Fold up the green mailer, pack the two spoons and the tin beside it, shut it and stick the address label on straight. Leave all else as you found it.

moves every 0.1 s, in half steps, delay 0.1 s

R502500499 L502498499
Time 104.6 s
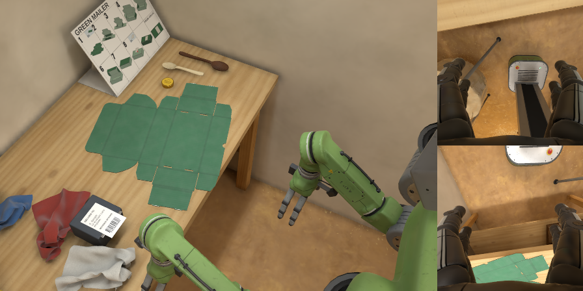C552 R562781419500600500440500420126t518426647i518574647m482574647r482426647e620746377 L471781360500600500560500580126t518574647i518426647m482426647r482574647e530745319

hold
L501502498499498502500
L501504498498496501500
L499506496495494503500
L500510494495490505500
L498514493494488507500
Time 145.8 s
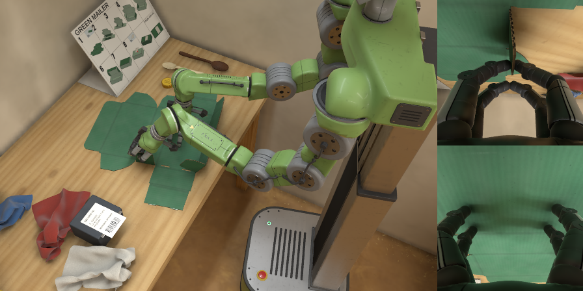C552 R468819518487599503479500402117t519435646i518568645m482564647r482436647e553754514 L434807482444582513479501402001t519510644i518494643m482493644r482507644e535766435

Lt500502501m500502502r500498502
Lm500504500r500496500
Lt500499500i500501500m500501499r500499499
Lt500486494i500519492m500518490r500482490
Lt500498500i500501500m500503500r500497500
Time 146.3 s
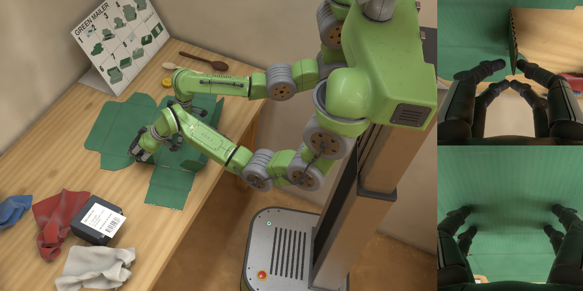C552 R468819518487599503479500402117t519435646i518568645m482564647r482436647e553754514 L434807482444582513479501402014t519516647i518485646m482493647r482507647e535766435

Lt500497501i500502502
Lt500497499i500504499m500509496r500491496
Lt500481491i500526486m500529482r500471482
Lt500471481i500540470m500543466r500457466
Lt500471481i500539470m500543464r500457464
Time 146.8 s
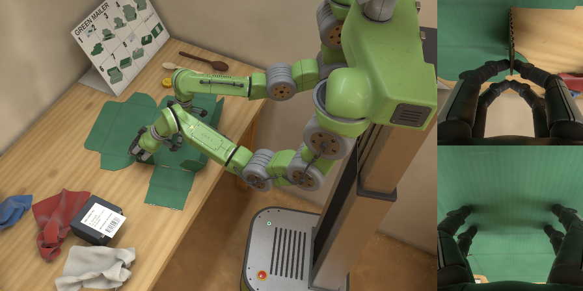C552 R468819518487599503479500402117t519435646i518568645m482564647r482436647e553754514 L434807482444582513479501402000t519508645i518494645m482495646r482505646e535766435

Lr500457465
L500498500i500538471m500542465
L511490499
L523480498
L532478496
L536480495
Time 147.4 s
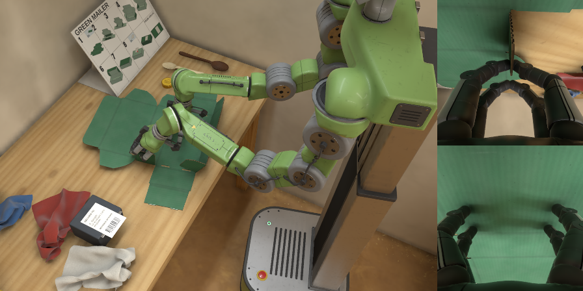C552 R468819518487599503479500402117t519435646i518568645m482564647r482436647e553754514 L436805482443581513479501402000t518507644i518495644m482495646r482504646e537766434

L541482494
L543486495
L543490493
L543490495500500500500
L545496495499500502500
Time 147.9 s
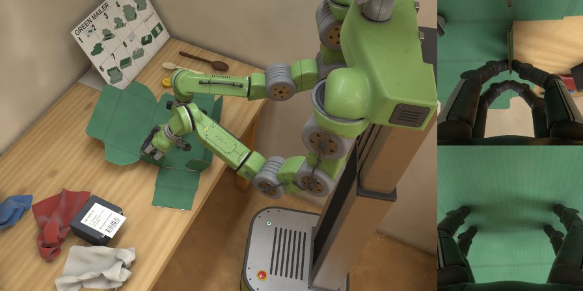C552 R468819518487599503479501402121t519434646i518570645m482564647r482436647e553754514 L446803479443581513479500402000t519507644i518495645m482495646r482504646e544769431

L544500497501500504500
L545510495501500504500
L543520495501502502500
R503526503 L543532495500502500500
L538542496498500499500t501473483i500539469
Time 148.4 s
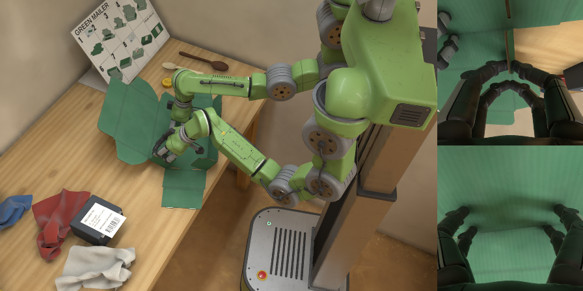C552 R468819518486599503479500402122t518433645i518571645m482564646r482436647e553754514 L456802478438577514479500402000t518506644i518494645m482495646r482504646e554772425

L524542494
hold
hold
hold
R506510502
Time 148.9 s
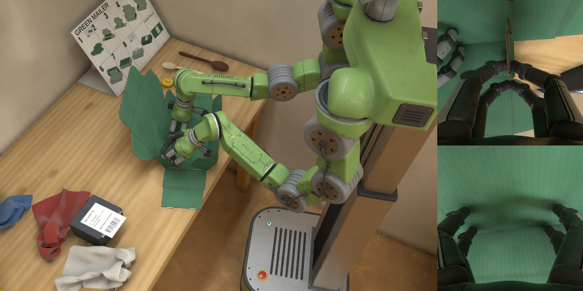C552 R469819518485599503480500402120t517434646i518570645m482564646r482436647e553754514 L461804477437576514479501402000t518506643i518494645m482495646r482504646e559773422

R514496502499500498500
R520492493500486500500
R522494485500472500500
R519508484500476500500t500499500i500499500m500501500r500499499 L503532495
R511518490i500501500
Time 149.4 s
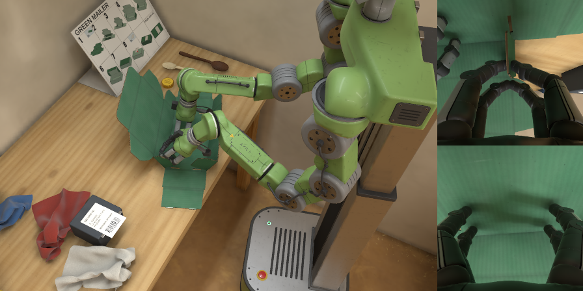C552 R473818517486599502489500401112t518436647i518565647m482564647r482436647e558755514 L460804477437577514479501402000t518505643i518494645m482495646r482504646e559773422

R503524497i500501500m500501500
R502526499 L501532496
R502528499 L509528496499498498500
Rt501500500 L518524496499494498500
L521524497499490498500
